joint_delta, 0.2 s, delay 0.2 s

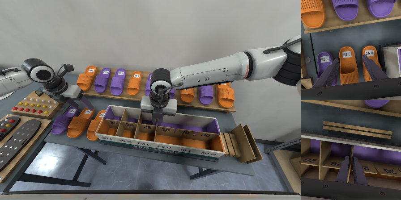R joints 95 17 -110 103 -89 71 -87, 396 -30 78, 0 1 -100, -15 -99 0, 14. L joints 72 65 -80 102 77 -77 28, 488 348 88, 17 -3 -99, -15 -99 0, 77. Torso joints 386. Base. Head 0 50. Camera 147 0 551, 64 0 -77, 0 -100 0

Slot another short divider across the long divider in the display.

R547546522545540529488500 L498498498499497503501500 T503 B500500500 E500500
